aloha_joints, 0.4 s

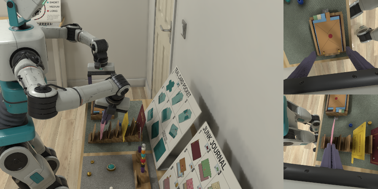R joints 47 96 -54 117 -60 75 -49, 312 -328 116, -6 49 -87, 91 -34 -26, 1. L joints 80 8 -85 93 -100 94 -27, 406 -34 75, 1 -1 -100, -93 36 -1, 100. Torso joints 340. Base. Camera -60 -1413 865, 39 79 -48, 90 -43 2
[1.401, 0.138, -1.479, 1.630, -1.744, 1.640, -0.463, 0.78, 0.826, 1.674, -0.951, 2.050, -1.049, 1.315, -0.858, 0.01, 0.340, 0.000, 0.000, 0.000]

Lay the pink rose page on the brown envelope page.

[1.492, 0.166, -1.414, 1.793, -1.828, 1.654, -0.423, 0.88, 0.955, 1.478, -0.779, 1.970, -1.044, 1.573, -0.617, 0.00, 0.341, 0.000, 0.000, 0.000]
